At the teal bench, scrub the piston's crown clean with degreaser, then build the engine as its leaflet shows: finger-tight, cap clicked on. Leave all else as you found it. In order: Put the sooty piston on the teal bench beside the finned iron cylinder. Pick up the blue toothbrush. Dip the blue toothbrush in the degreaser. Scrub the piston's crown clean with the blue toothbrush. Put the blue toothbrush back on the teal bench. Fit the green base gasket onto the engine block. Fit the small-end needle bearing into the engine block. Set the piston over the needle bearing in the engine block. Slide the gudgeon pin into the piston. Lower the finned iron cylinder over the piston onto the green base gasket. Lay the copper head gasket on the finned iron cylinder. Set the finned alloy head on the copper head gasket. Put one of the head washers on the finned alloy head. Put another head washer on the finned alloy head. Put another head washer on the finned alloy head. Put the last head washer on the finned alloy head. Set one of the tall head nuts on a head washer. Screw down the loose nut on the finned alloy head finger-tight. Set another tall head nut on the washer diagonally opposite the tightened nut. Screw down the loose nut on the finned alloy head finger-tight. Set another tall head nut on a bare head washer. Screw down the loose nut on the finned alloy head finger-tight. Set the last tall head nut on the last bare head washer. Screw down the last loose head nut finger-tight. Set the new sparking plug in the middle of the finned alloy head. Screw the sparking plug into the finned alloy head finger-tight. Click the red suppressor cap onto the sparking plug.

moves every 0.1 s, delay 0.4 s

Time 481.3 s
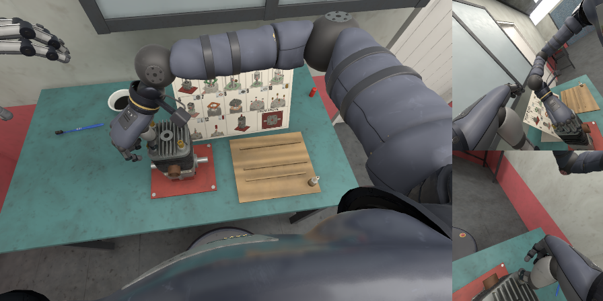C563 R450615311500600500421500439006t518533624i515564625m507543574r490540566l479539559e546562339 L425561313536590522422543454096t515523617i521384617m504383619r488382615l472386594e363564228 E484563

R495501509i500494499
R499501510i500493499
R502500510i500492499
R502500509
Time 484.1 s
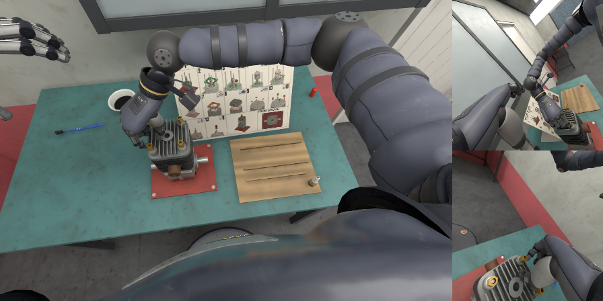C563 R452615320499600500421500439010t515530624i515567626m507543574r490540566l479539559e549561339 L425561313536590522422543454096t515523617i521384617m504383619r488382615l472386594e363564228 E484563

Ri499504501
R500500499i499504501
Rt502505499
R501500498i500502500
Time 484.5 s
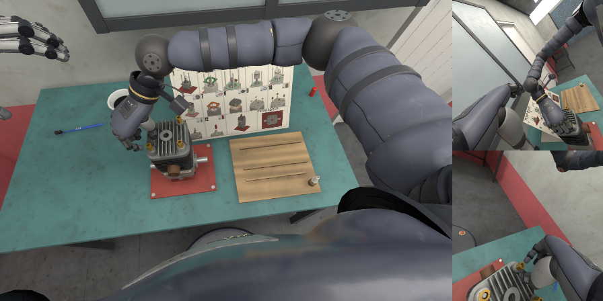C563 R447615316500600500421500439007t515529625i516559624m507543574r490540566l479539559e543561339 L425560313536590522422543454096t515523617i521384617m504383619r488382615l472386594e362564228 E484563

R504499496t503505499
R506500494t503506499
R506500493
R505500491t507506499
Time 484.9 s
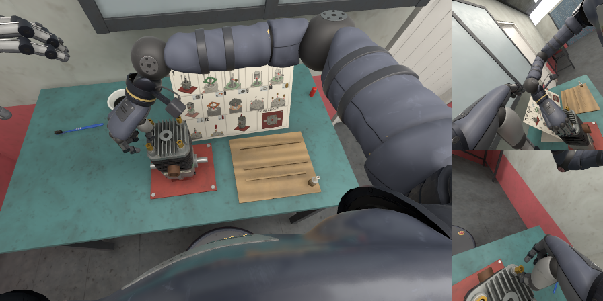C563 R447615315500600500421500439011t514527625i515563625m507543574r490540566l479539559e542561338 L425560313536590522422543454096t515523617i521384617m504383619r488382615l472386594e362564228 E484563

R503500488
R501500488t510508499
R499499488t508512498
R504499499
